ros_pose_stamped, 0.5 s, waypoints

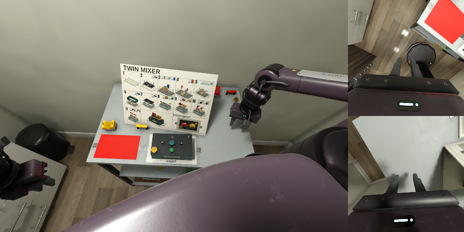R 318 -441 74, -1 0 -100, 67 74 0, 38. L 341 301 192, 0 0 -100, 1 -100 0, 24. Base. Head -24 57. Camera 117 -29 686, 50 -22 -84, -40 -92 0
right_pose: {position: {x: 0.3183, y: -0.4409, z: 0.0736}, orientation: {x: -0.361, y: -0.933, z: 0.001, w: 0.003}}
right_gripper: {position: 0.0379}
left_pose: {position: {x: 0.3410, y: 0.3005, z: 0.1923}, orientation: {x: -1.000, y: -0.004, z: 0.001, w: 0.001}}
left_gripper: {position: 0.0243}
base: {forward: 0.0000, left: 0.0000, turn_left: 0.000}
head: {pan: -0.415, tilt: 0.994}

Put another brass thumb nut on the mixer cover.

right_pose: {position: {x: 0.4201, y: -0.5505, z: 0.0538}, orientation: {x: -0.082, y: -0.997, z: 0.003, w: 0.002}}
left_pose: {position: {x: 0.3414, y: 0.3002, z: 0.1922}, orientation: {x: -1.000, y: -0.004, z: 0.001, w: 0.001}}
